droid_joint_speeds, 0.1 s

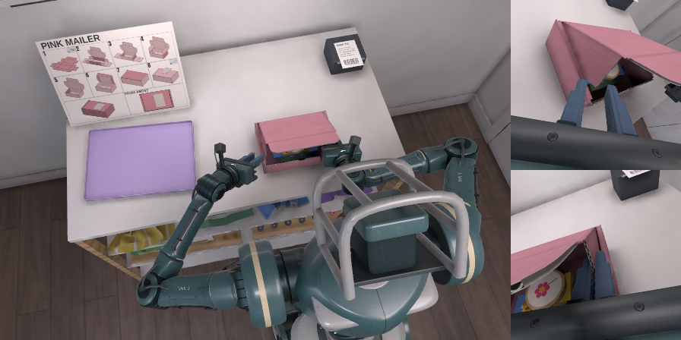R joints 66 36 -96 128 -5 -94 99, 478 -104 906, 92 -3 -38, -6 -100 -7, 2. L joints 14 54 -20 129 69 -49 18, 442 145 925, 53 -69 -50, -56 -73 40, 24. Torso joints 344. Base. Camera -88 237 2032, 40 -7 -91, -20 -98 -2

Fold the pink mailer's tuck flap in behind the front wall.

[0.00, 0.00, 0.00, 0.00, 0.00, 0.00, 0.00, 1.00, 0.38, -0.12, -0.02, -0.53, 1.19, -0.54, 0.00, 0.78, 0.000, 0.000, 0.000, 0.00]
